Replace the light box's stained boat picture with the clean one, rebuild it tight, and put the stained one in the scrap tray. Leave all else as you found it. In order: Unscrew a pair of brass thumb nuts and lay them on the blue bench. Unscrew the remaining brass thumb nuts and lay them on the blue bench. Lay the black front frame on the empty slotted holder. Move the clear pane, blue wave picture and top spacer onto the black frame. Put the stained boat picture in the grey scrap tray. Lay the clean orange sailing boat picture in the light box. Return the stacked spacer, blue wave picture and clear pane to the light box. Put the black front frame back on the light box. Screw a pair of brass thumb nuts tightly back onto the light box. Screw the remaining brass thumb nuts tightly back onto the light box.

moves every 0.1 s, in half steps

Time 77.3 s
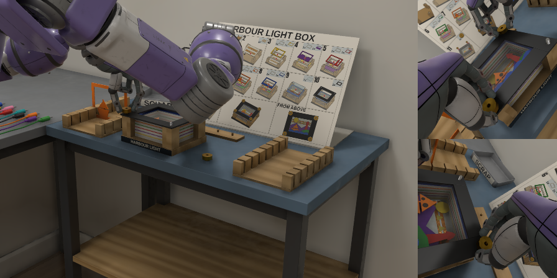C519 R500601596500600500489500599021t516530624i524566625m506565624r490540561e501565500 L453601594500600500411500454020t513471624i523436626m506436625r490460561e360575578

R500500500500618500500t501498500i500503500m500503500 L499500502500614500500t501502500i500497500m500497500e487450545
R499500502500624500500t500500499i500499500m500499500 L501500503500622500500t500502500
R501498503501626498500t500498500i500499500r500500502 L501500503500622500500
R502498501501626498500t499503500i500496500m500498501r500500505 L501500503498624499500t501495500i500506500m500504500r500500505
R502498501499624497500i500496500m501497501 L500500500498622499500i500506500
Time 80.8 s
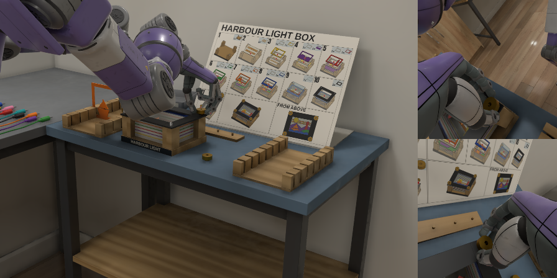C519 R500601596500600500599500511020t514530624i524565626m507564625r490540565e476570520 L453600595501600500454500589020t516470625i524435625m506436625r490460566e378558592

R501498498500410500500t502508498i499498499m500500499r500500499 L501500498499408502500t500492498i499503500
R499500497500384500500t502512497i500495499m500497498r500500497 L498500499500382500500t500493499m500501500r500500497
R501500498500378500500 L499500497500378500500t502493498i500502499m500501500r500500497
R503500499502378501500t499510497i499494498m500494498r500500497 L499500497499378497500t503492498i500503499
R500498500502382501500r500500497 L501500498499382497500t504490497i500504498m500503498r500500497
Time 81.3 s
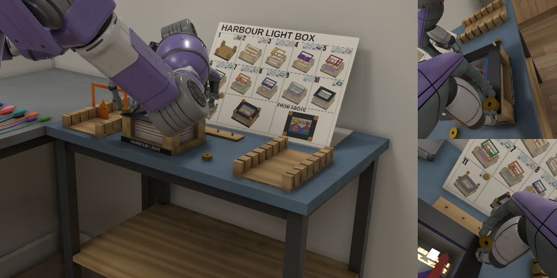C519 R500601596501600499549501587017t516532624i524564625m506564625r490541562e493572502 L453601595499600500401499513018t514469624i524436625m506437625r490460561e358565587

R500498500501382503500 L502498496499382497500r500499497e497550458
R500498500501386503500t500508498i499496499m500495499r500500498 L504498497499386497500t503492498i499504499m500503499
R500498500504416502500t500503499i500498500m500498499r500500501 L503498499499416497500t501496499i500501500m500501500r500500501
R500498500504462502500t501500500i500501500m500501500 L503496499501458498500t500501500i500499501m500499501
R500498500500524500500t500499500i500501500 L503498499502522501500t500501500i500498500m500497500
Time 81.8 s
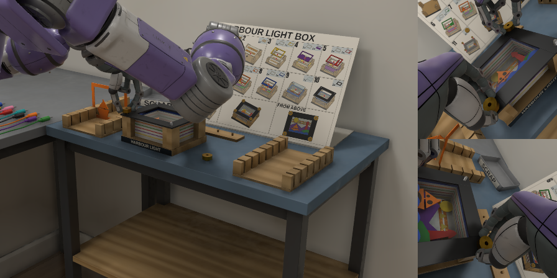C519 R500601596500600500471500596019t515531624i524564625m506565625r490541561e501564501 L453601594500600499422500438019t513470624i524436625m506437624r490460560e361575578

R498500499497578501500t500499500i500502500m500502500 L503500499502578501500t501502500i500497500m500497500
R497500501500608500500t500498500i500503500m500502500e464542495 L499500502502608501500t501502500i500496500m500497500
R499500502501616498500t501500500i500501500m500501500 L498500504500614500500t500499500i500499500m500500501
R502500501501616498500t500499500 L500500504500614500500t500501500m500500501r500500502
R502500501501616498500t500498500m500499500r500500502 L501500503498616499500i500501500m500499500r500500504
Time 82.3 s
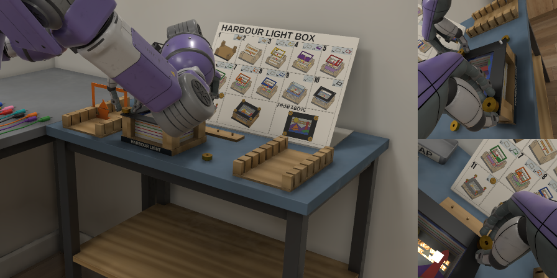C519 R500601596500600500556500583023t516529624i524567625m506567625r490541561e492572503 L453601594499600501402499522023t514472624i524433625m506434625r490460560e359564588

R502500501500618500500t499503500i500496500m500496500r500500505 L502500501498616499500t501496500i500504500m500504500r500500506
R500500500500620500500m500496500 L502500501500618500500m500505500
R498498499499596497500t499500500i500495500m500495500 L500498500500596500500i500504500
R498498499497556496500t501503499i500500499m500500499 L500498500500556500500t500498499i499500500m500500499
R500500500498496499500t502507498i499498499m500498499r500500498e507494499 L500500500500498500500t500493498i499502499m500501499r500500498
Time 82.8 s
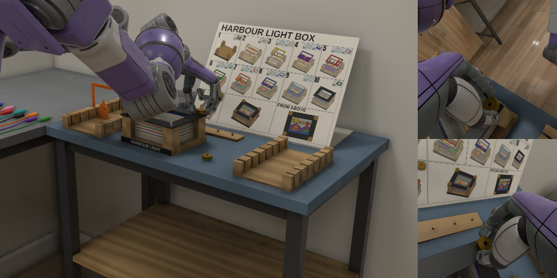C519 R500600596500600501600500509020t514529624i524564626m506563625r490541566e476570520 L453600595500600500454500589019t515470625i524436625m506437625r490460566e378557592

R500500500498432499500t502512496i499496498m500497498r500500497e547514450 L498500499500434500500t500489497i499504498m500503498r500500497
R499500497498394499500t502509498i499496499 L498500499500394500500
R499500497500384500500t500510497r500500497 L499500497500384500500t502490497i500505499m500505498r500500497
R500500500500380500500i499496499r500500497 L501498498498382499500r500500497e428530473
R500500500499380502500t499508498 L501498498499382497500
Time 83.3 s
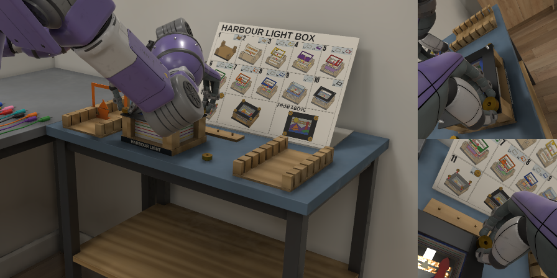C519 R500601596501600499560500580017t516532624i524564625m506564624r490541562e490572504 L453601595499600500403499526017t513469624i524436625m506437625r490460562e360563589

R500500500501382503500r500500497 L501498498499382497500r500500497
R500500500501380503500 L501498498501382498500
R498498499502396501500t500505498i500497499m500497499 L503498499501396498500t502493498i499503499m500503499
R500498500502432501500t500501500i500499500m500499500r500500501 L503496499501432498500t500498500i500501500m500501500r500500501
R497498501501484503500t501500500i500501500m500501500r500500502 L503498499501482498500t500501500i500499500m500499500r500500502
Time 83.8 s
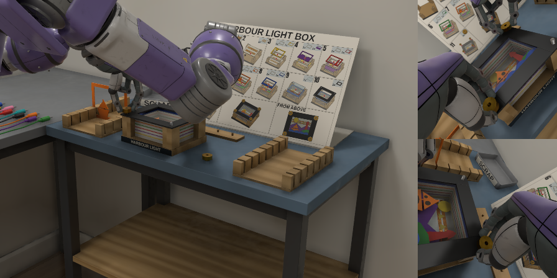C519 R501601596501600500472500596018t515531624i524564625m506564624r490541559e501564502 L453601594500600500421500439018t513470624i524437625m506437625r490460559e361573580

R497500501499548502500t500499500i500502500e478532491 L501498498500546500500i500498500m500498500
R498500499500594500500t500499500i500503500m500502500 L500500500502594501500t501501500i500497500m500497500
R500500500501614498500t501498500i500503500m500503500 L499500502500612500500t501502500i500496500m500497500
R502498501501618498500t501500500i499500500m500500499 L499498502500616500500t500501500i500499500m500499500
R502500501501620498500i500499500m500499500 L501498503500616500500
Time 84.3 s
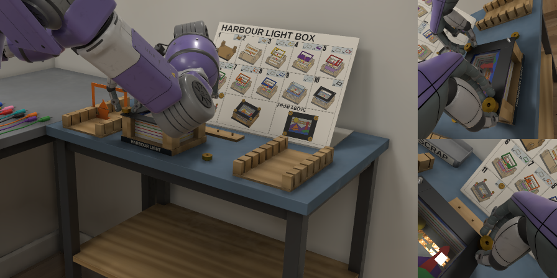C519 R500601596500600499544501590024t516529624i523567625m506567624r490541561e492572502 L453601594499600500400499509024t513472624i524433625m506434625r490460561e358563588

R502498501501620498500t499501501i500499501m500499501r500500505e444502559 L501500503498618499500t502498500m500501500r500500505
R502498501501622498500t499503500i501497500m500497501 L502500501498618499500t502495500i500504500m500504500
R502496501502618496500i500496500m500496500 L502498501498616499500
R498498499500584496500t500502500i500499500m500499500e452476561 L500500500500582500500t500501500i500504500m500504500
Rt501505498i499498499m500499499r500500499 L501500498500534500500t500497499i500499500m500500499
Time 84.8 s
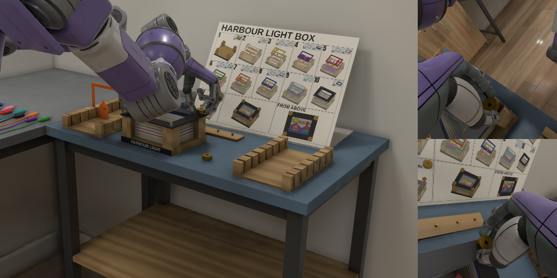C519 R500601596499600500599501513020t515530624i524565626m506565625r490541566e477570519 L453600595500600499452501588019t515471625i524436625m506437625r490460566e377556593

R501498498501470498500t501509497i499496498m500497498r500500497 L498500499502468501500t500493498i499502499m500501499r500500498
R502498501500414500500t501506498i500497499m500499499 L498500499502412501500t500491498r500500497
R500498500500388500500t500505499r500500497 L498500499500388500500t501494499m500502500
R500498500500384500500t500506499m500499500r500500497e573502426 L501498498499384497500t502493498i500503499m500503499r500500497
R500498500502382501500t500507498i499496499 L501498498499382497500t503492498m500504498r500500497e440542464
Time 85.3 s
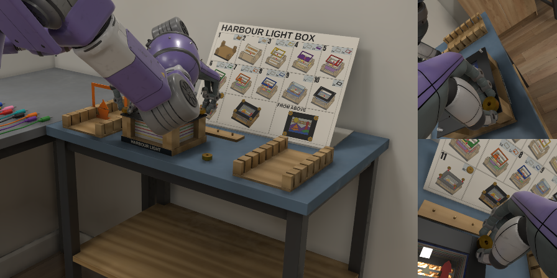C519 R500601596500600499569500572018t515532624i524565625m506564624r490541562e489573506 L453601595499600501407499538018t514469624i523436625m506437625r490460563e361560591

R500498500502382501500t500508498i499495499m500497499r500500497 L501498498499382497500t503491497i500504499m500504498e468556454
R500498500501384503500t500509498m500496499 L501498498499384497500i499504499r500500497
R500498500501386503500r500501498 L503498499499384497500
R499498502502410501500t500504499i500498499m500498499r500500499 L503496499502408496500t501496499i500502499m500502499r500500499
R499498502504450502500t500501500i500499500m500499500r500500501 L503496499502448496500t499500500i500499500m500499500r500500502
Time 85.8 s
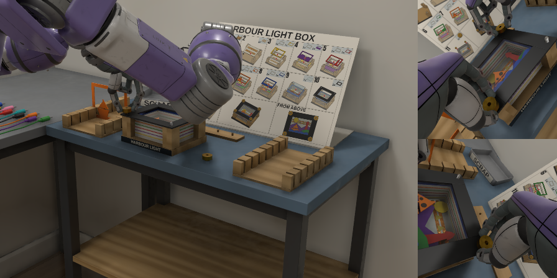C519 R501601596501600500477501597017t515532624i524564625m506564625r490541559e501564501 L453601594500600500418500443018t514470624i523437625m507437624r490460559e360573580

R497498501502510501500t500500499i500501500m500501500e484518501 L503498499501510498500t500501500i500498500m500498500r500500502
R497500501500570500500t500499499i500502500m500502500 L500498500502568501500t501501500i500497500m500497500
R498500499500606500500i500503500m500503500r500500501e459548492 L499500502502604501500t501501500i500497500m500497500
R500500500500618500500t501498500i500504500m500504500 L499500502500614500500t500502500m500497500e489450542
R500500500500620500500t501500500i499500500m500501500 L501498503498616499500t501500500i500501500m500501500
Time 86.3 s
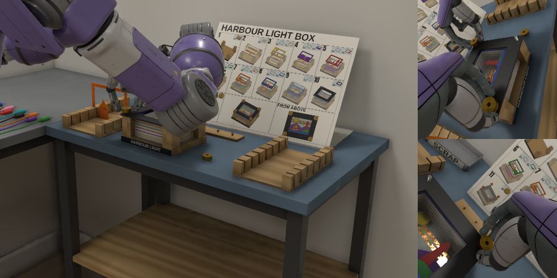C519 R500601596500600499533501594023t514530623i524568625m506567625r490541560e494572501 L453601594499600501400499497024t514472624i524433625m507434624r490460561e357566586

R502498501501618498500t501499500i500499500 L502498501498616499500t500501500m500501500r500500502
R502498501501618498500t500503501i500496501m500496501r500499506 L502498501500616500500t501496500i500501501m500502501r500500505
R502498501501622498500i500496501 L502500501500620500500i500502501m500503501
R500498500499610497500i500495500m500496500e438472578 L500500500498606499500i500503501
R498498499499568497500t501501499i500498499m500499499 L501498498498566499500t500501500i500500499m500499500
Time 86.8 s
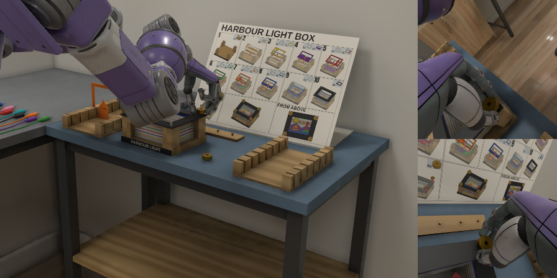C519 R500601596499600500598501519019t514530625i524564626m506565626r490540566e476571518 L453601595500600500446500584020t515470624i524435626m507436625r490460566e375558592

R499498497499528497500t501506498i499497498m500498498r500501499 L501498498500528500500t500497499i500501499m500501499
R499498497499508497500t502509497i499496498m500497498r500500497 Lt501492498i499503499m500503499r500500497
R500498500t501505498i499497499m500499499e506494501 L500500500t501493498m500503499
Rt501505499i499496499m500499500r500500497 Lt501495499m500502500r500500497
Rt501505499m500498500r500500497 Lt501494499m500502499r500500497
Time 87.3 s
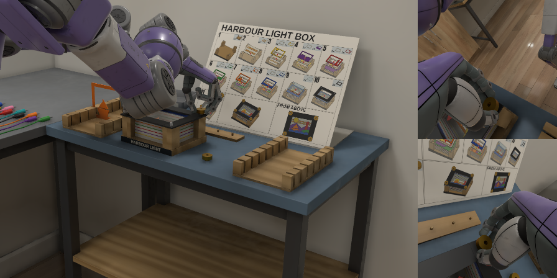C519 R500601596500600500600500507018t514531624i524564625m506563624r490540563e475569520 L453600594500600499457501590018t515470624i523436625m507437625r490460563e378556592

Rt502506499r500500497 Li500503499
Rt502507498r500500497 Lt500493498i500504499m499503499r500500497
Lr500499497
Ri500495499m500498499r500501497
R502498501
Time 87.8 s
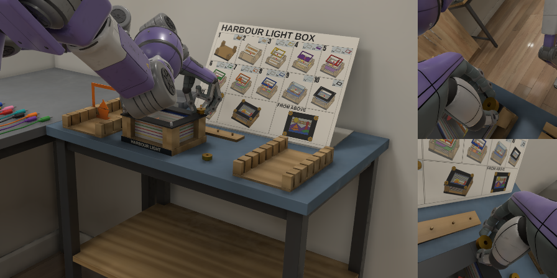C519 R500601596500600500600500507018t515531624i524564625m506563625r490540559e475569520 L453600594500600500457501590018t515470624i524436625m506437625r490459558e378556592

Lr500499498
Ri499496499r500501499
hold
R500498500500498500500 L500500500500498500500
R500498500500462500500 L500500500502460501500
R502498501500414500500 L500500500502414501500
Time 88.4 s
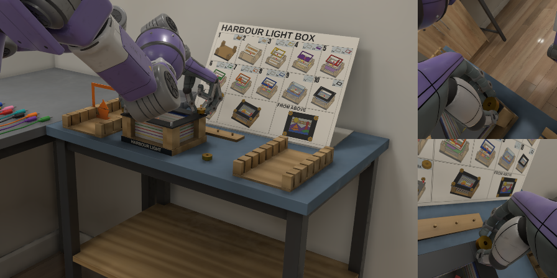C519 R500601596500600499597500526018t515530624i524564625m506562624r490542557e477571518 L453600595499600500440499580017t514469624i524436625m506438625r490458556e376557592

R501498498502388501500t501508498r500501499 L498500499500388500500
R498498499501382503500t501510498i499495499m500498500e574506424 L498500499499384497500t502492498i499504499r500499500
R498498499499380502500t500511497m500497499 L500500500499382497500t502491498i499505499m500503499
R498498499500384500500i499493498 L501500498499386497500t503490498m500504499r500499499
R498500499501384503500t500509497 L501500498498384499500e490546463
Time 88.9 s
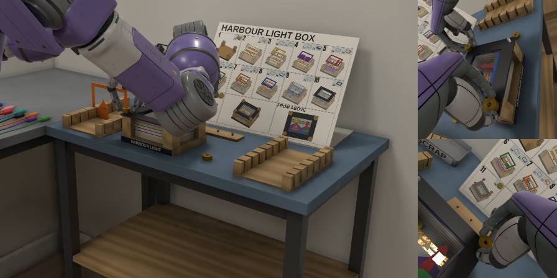C519 R501601596502600499524500597017t515532624i523565626m506563625r490543556e494571501 L453601594500600500401500487017t514469624i524437625m506438625r490457556e357564587

R498500499501382503500 L500500500498384499500
R498498499501406503500t501504499i500496499m500498499 L502498501499406497500t501495499i500502499m500502499
R498498499501448503500t501500500i500501500m500499500 L502498501501446498500t499500500i500501500m500500499r500500501
R497498501501502503500t501499500i500502500m500501500 L500500500502502501500t500500499i500499500m500499500
R496500498499562502500t500498500i500502500m500502500 L500502500501564503500t501500499i500498500m500498500
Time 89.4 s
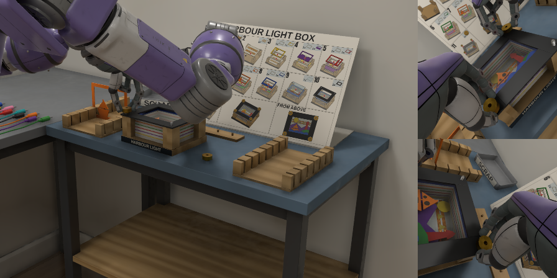C519 R501600596501600500481500598020t515530624i524566626m506564625r490543556e501564501 L453600594500600500415501447019t513471624i524436625m506437624r490457556e360573581

R496500498499602502500t500498500i500503500m500503500 L498502499501602503500t501501499i500497500m500497500
R497500501500616500500t500497500i500503500m500503500 L497500501499614502500t500502500i500497500m500497500
R499500502500620500500t501499500i500502500m500500499 L499500502499616502500t500501500i500499500
R500500500500620500500 L501500503500618500500
R500500500501620498500t500503501i500495500m500497501r500497510 L502500501498618499500t501498501i500503500m501502501r500503510
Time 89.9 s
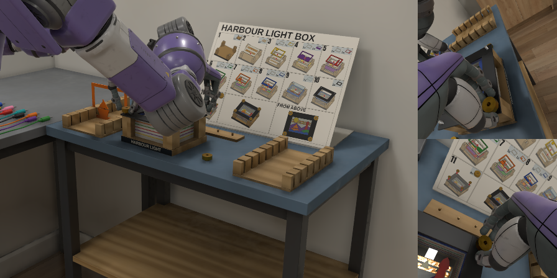C519 R501600596499600500575501566025t515528624i524569626m506567624r490543556e489572505 L453601594500600501411499546023t514472624i524434625m506434625r490457557e361561590

R500502500501620498500t500504501i500494500m500497501 L502500501498618499500t501497501i500504500m501503501
R499500502499610497500t500504500i500494500m500497501 L502500501500608500500i500504500m500504500
R498500499498572499500t500502499i500499499m500500499 L500498500500572500500t501499500i499500500m500501500r500500502
R498500499498518499500t501507498i499498499m500499499r500501499 L500498500499516502500t501495498i499502499m500501499r500500499
R500500500498452499500t503511496i499497498m500497498r500500497e533512463 L500500500499450502500t501491497i499505498m500503498r500500497
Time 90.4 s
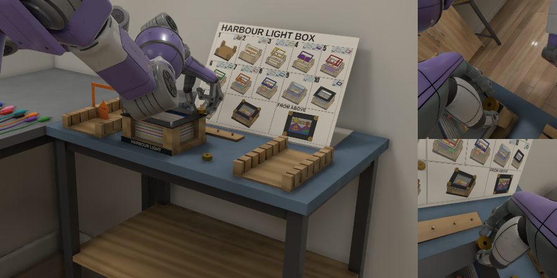C519 R500600596500600500599500516019t514530624i524564625m506564625r490540565e476570519 L454600594500600500449500586019t515470624i523436625m506437625r490460565e377556593

R500500500500402500500t503512497i499495499m500496499 L498500499502402501500t501490497m500504498
R501500498500384500500r500500497 L498498499500384500500t502490498i500505499m500505499r500500497
R501500498500380500500t501511497i500494499r500500497e573498426 L499498497499380497500r500500497e419532473
R498500499500380500500t500510497 L501498498499382497500i499505499m500505498e446546460
R498500499501382503500r500500497 L501498498499384497500r500500497
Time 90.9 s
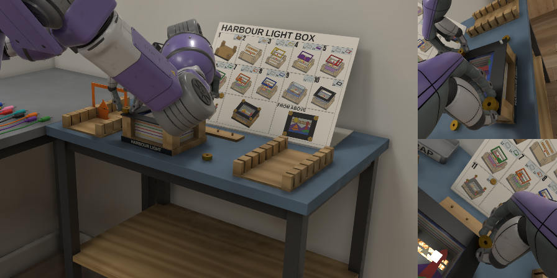C519 R501600596501600499536500593017t515532624i524565626m506563625r490540560e493571502 L453601594499600500400499500017t514469624i524437625m507438625r490459561e358564588

R498500499501384503500m500497499 L501498498499382497500
R498500499501390503500t500507498i499495499 L501498498501388498500t502492498i499504499m499503499
R497498501501420503500t500503499i499498499m500499499r500500501 L500498500501420498500t501497500i500502500m500501500r500500501
Rt501499500i500501500m500501500 L502498501501464498500t500501500i500499500m500499500
R496500500499530502500t501499500e480526496 L502498501501528498500t500501500i500498500
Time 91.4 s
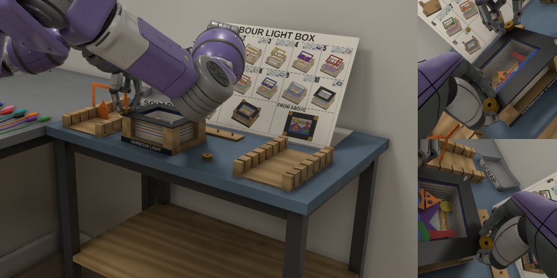C519 R501600596501600500473500596019t515531624i524566626m506564625r490540560e501563502 L453601594500600499420500440019t513471625i524436625m506437625r490459560e361574580

R498500499500584500500t501498500i500502500m500502500 L500500500502582501500t500501500i500497500m500498500
R498500499500610500500t501498500i500503500m500502500 L497500501502608501500t501501500i500497500m500497500
R502500501501616498500t500499500i500501500m500500499 L500498500500614500500t500500499i500499500m500499500e496456537
R502500501501618498500t500499500i500501500m500500499 L502498501498616499500t500501500m500498500
R500498500501618498500i500499500m500501501r500500503e444508554 L502498501498616499500t501499500m500499500r500500503
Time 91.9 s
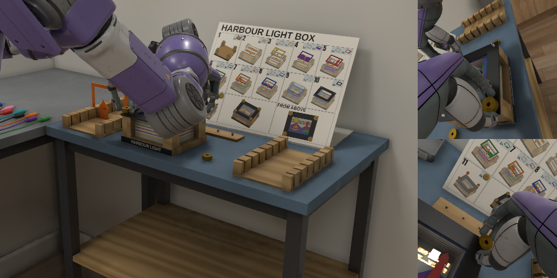C519 R500601596499600499566501575023t515529624i524568626m506567624r490540560e490573504 L453601594499600500406499535023t514472624i524434625m506434625r490459561e359563589

R502498501501620498500t500503500i500494500m500497501r500500506 L501500503498616499500t501496500i500505500m500504500r500500506
R504498502501622498500e434478583 L502500501500618500500
R500498500501596498500i500497500m500495500 L501498498501594498500r500500503
R498498499500552496500i499498499m500500499 L500498500500550500500t500496499i500501499m500499499
R501498498501492498500t502506499i499497499m500499499r500500499 L500500500500488500500t501492498i499503499m500500499r500500497
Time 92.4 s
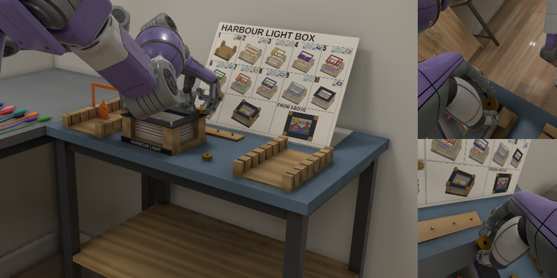C519 R500600596500600500599500510019t514530624i524564626m506564625r490540566e477569520 L453600594500600500454500589019t515470624i524436625m506436625r490460566e378557593

R500498500500428500500t502509497i499495498m500498498r500500497 L500500500500426500500
R501500498500392500500t502507498i499496499m500498499e568520423 L498500499500392500500t501494498r500500497
R501500498500382500500t501507498r500500497 L499498497500384500500t501493499m500503500r500500497
R500498500500380500500t500508498i499494499m500498500r500500497 L501498498499382497500t502492498i499505498m500504499r500500497e428530473
R498498499502384501500i499493498 L501498498499386497500t502491498e460550456
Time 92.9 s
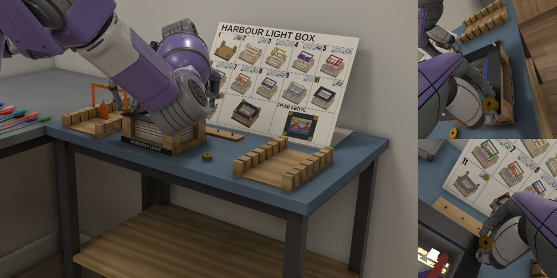C519 R501600596501600499548501588018t515531624i524565626m506563624r490540561e491572504 L453601594499600500401499512017t514469624i523436625m506437625r490459561e359563589

R498498499501382503500t500509497i499492498m500496499r500500497 L501498498499384497500t503489497i499505498r500500497
R498500499501384503500r500501497 L503498499501384498500
R500498500501400503500t501505499i500495499m500497499r500500499 L502498501501398498500t502493498i500503499m500502499r500500499
R498498499501440503500t501501500i500499500m500499500r500500501 L502498501501438498500t500499500i500501500m500501500r500500501
R497498501502492501500t501499500i500501500m500501500r500499502e494506503 L502498501503490499500t500501500i500499500m500499500r500500502
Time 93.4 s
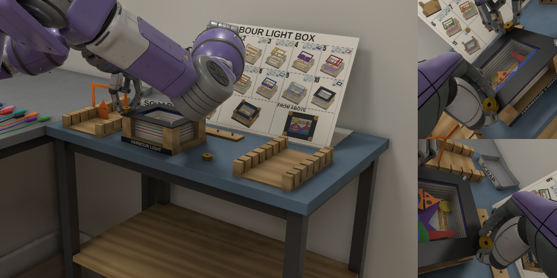C519 R501600596501600500472500596019t515531624i524565626m506564625r490541560e501563502 L453601594501600500421500438019t513471624i524437625m506437625r490459559e361575578

R496500498500552500500t500499500i500502500m500502500e476536490 L500498500502552501500t500501500i500497500m500498500
R496500498500596500500t500498500i500503500m500503500r500500501 L500500500501598503500t501501500i500497500m500497500
R498500499500616500500t500498500i500503500m500503500 L499500502500614500500t501502500i500496500m500496500
R501500503502618501500t500499500i500501500m500500499 L499500502500616500500t500501500i500499500m500498500e508458536
R502500501503620499500 L501500503500618500500t500502500i500501500
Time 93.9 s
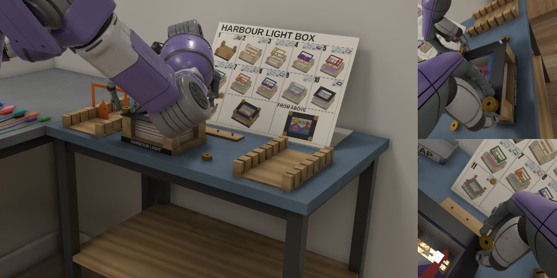C519 R500600596499600500556500583024t514529624i524568626m506567625r490540561e492572502 L453601594499600501402499522025t514472624i523433625m506433625r490459561e358565587

R502500501501622498500t501502500i500494499m500497500r500500505 L502500501500620500500t501495500m500503501r500500506
R499498502498626499500t501504501i500494500m500497501 L501500503500622500500i500503501m500504501
R499498502499614497500m500497501 L500500500498612499500i500503500m500504500
R498498499499574497500t500499500i499498499e460474554 L501498498498574499500t501500500i500504501m500501500r500500501
R501498498501524498500t501504498i499497498m500499499e503484515 L501498498500522500500t500496499i500501500m500502499
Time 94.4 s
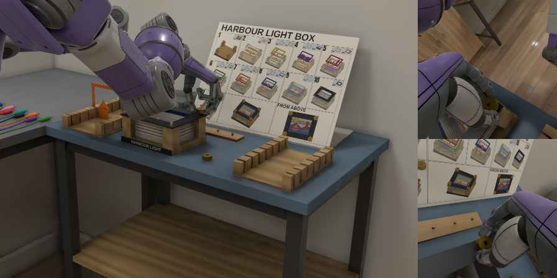C519 R500600596500600500599500510020t514529625i524564626m506564625r490540566e475570520 L453600594501600499455501589020t515471625i524436626m506436626r490460566e377558592

R501498498501458498500t502509497i499495498m500498498r500500497 L500500500502456501500t501491498i500502499m500504499r500500498
R500500500500406500500t502512497i499494499m500497498e566518431 L500502500501404503500t501486496i499504498m500506498r500500497
R498500499500382500500i499495499r500500497 L498500499500384500500r500500497
R498500499500376500500t500510497i499494498m500497499r500500497 L499498497498378499500i499506499m499506498r500500497
R500500500500378500500t500510497i499493498 L501498498499380497500r500500497
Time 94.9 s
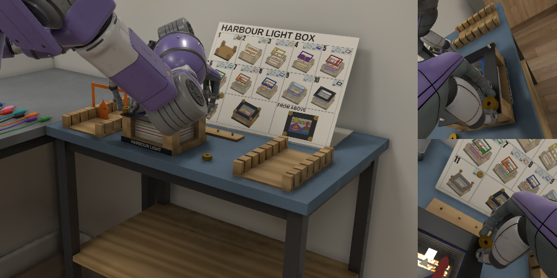C519 R500600596501600499556500583017t515532624i524564625m506563624r490540561e490572505 L453601595499600500402499522017t514468624i524436626m506437625r490460562e361563589

R500500500501380503500r500500497 L501498498499382497500r500500497
R498498499501382503500r500500497 L501498498499382497500i499505498r500500497e501550460
R498498499501386503500t501507498i499494499e533464506 L503498499501386498500t502490497i499504498m500504498
R498498499502420501500t501503500i500498500m500499500r500500501 L502498501501420498500t501496499i500501499m500502499r500500501
Rt500499500i500500499m500499500 L502496501501464498500t500501500i500499501m500499500
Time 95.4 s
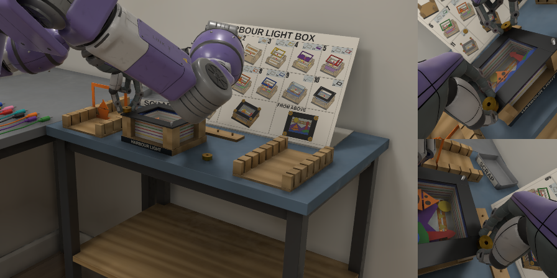C519 R501600596501600500472500596018t514531624i524565626m506564624r490540559e501564501 L453601594500600499421500439018t514470624i523436625m506438625r490460560e361573580

R498500499499528502500t500499500i500501500m500501500r500500502 L502498501503528499500i500498501m500498500
R498500499499582502500t500498500i500502500m500502500 L500500500502582501500t500501499i500497500m500497500
R497500501500610500500t501498500i500502500m500502500 L497500501502610501500t501501500i500497500m500497500
R499500502503616499500t501500500i500500499m500499499 L499498502500614500500t500501500i500499500m500499500
R499500502503620499500t500499500i500501500m500499499 L501500503500616500500t500502500i500498500m500498500
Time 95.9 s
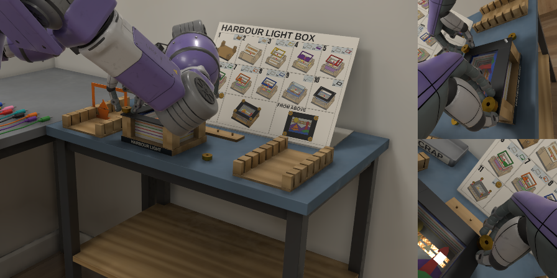C519 R500600596500600500549500587022t515529624i524567625m506566624r490540560e495570501 L453601594499600501401499513023t514472624i523433626m506434625r490459561e357565587

R500498500501620498500i500499500m500501500r500500503 L501500503500618500500t501499500i500502500m501500500r500500504
R502498501501618498500t500503500i500496500m500497501r500500506 L501500503498618499500t501498500i500504500m501502500r500500505
R499498502501620498500i500495500m500497501 L502498501498620499500t502494499i500504499r500500504
R497498501499596497500i500495500m500496501 L503498499500594500500t501498500i500503500m500502500r500500502
R497498501498554499500i500499500m500501500 L501498498500554500500
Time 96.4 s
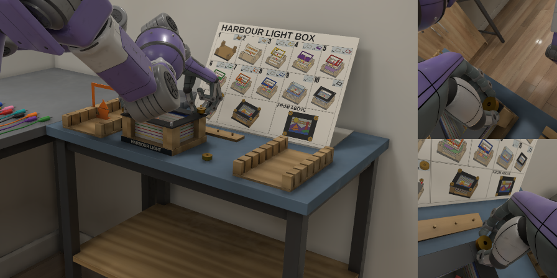C519 R500600596500600500599500511019t513530624i524564626m506563626r490540566e477571518 L453600594500600500453500588020t515470624i524435626m507436625r490460566e376557593

R500500500498520499500t502506498i499498499m500499499r500500498 L498500499500520500500t500495499i500504499m500502499r500500499
Rt503511497i499496498m500497498r500500497 L500500500t500490497i499506498m500504498r500500497
Rt503511497 Lt500489497i499506498
Rt503511497i499494498m500496498r500500497 Lt501489497m499505499r500500497
Rr500500497 Lr500500497
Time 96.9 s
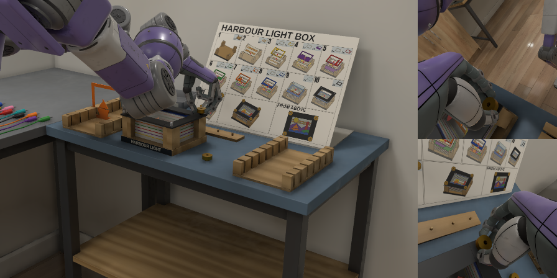C519 R500600596500600500600500507017t514531624i524564625m506563624r490540563e475570521 L453600594500600500457500590017t515469624i524437625m506437625r490460562e378556593

R500498500m500497499
Rr500500497 Li499506498r500500497
hold
L502500501t500489497m500503498r500499497
Rr500501497
hold
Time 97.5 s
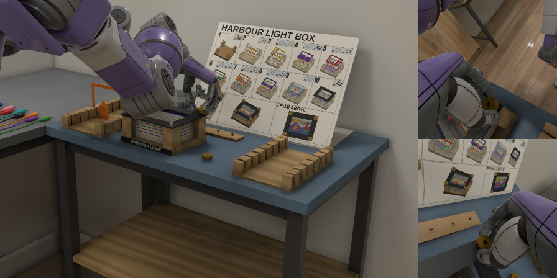C519 R500600596500600500600500507017t514531624i524564625m506563624r490541559e475570521 L453600594500600500457500590017t515469624i524437625m506437625r490459558e378556593

Lt500490497r500499498
R500498500500490500500r500501499 L502500501500488500500
R502500501500448500500e538514459 L502500501500446500500
R502500501500404500500 L500500500500404500500
R501500498500382500500 L498500499500384500500
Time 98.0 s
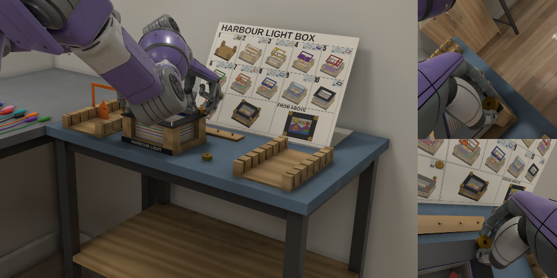C519 R501600596500600499591500541017t515531624i524564625m506562624r490542556e482572513 L453601594500600500427500569017t514469624i524436625m506437624r490458556e369559592

R498500499502382501500 L500500500500384500500
R497500501501384503500 L501500498498386499500e450546462
R497500501499382502500 L501500498499382497500
R496500498499382502500 L500500500499382497500e501560451
R496500498501384503500t501507498r500501500 L502498501499386497500t502491498i499505499m500503500r500499500
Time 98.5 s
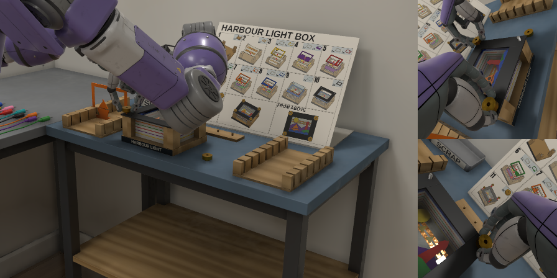C519 R501600596501600499509501600017t515533624i524565625m506563625r490542556e498568500 L453601594500600500404500472017t513469624i524437625m506437624r490458556e357570583

R496498500501416503500t501503499i500497499m500498499 L501498503500414500500t501496499i500502500m500501500
R496498500501462503500t501500500i500501500m500500499r500499500 L502498501500460500500t501500500i500499500m500499500r500501500
R494500499499522502500t501499500m500501500r500499500e484520496 L500500500502522501500t501500500i500498500r500501500
R496500498499578502500t501499500i500502500m500502500 L500502500501580503500t501500500i500497500m500497500
R496502498500610500500t501498500i500503500m500502500e455546494 L497502501501608503500t501501500i500497500m500497500
